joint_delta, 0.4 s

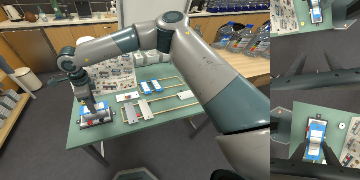R joints 105 -5 -100 96 -76 78 -3, 470 162 903, 0 -1 -100, 98 18 -1, 55. L joints 133 65 -104 110 -64 107 -34, 472 405 1114, 0 0 -100, -99 -15 0, 66. Torso joints 608. Base. Camera 135 -7 1335, 70 -9 -71, -13 -99 0

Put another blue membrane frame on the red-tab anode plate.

R496488497496496491530489 B500500500
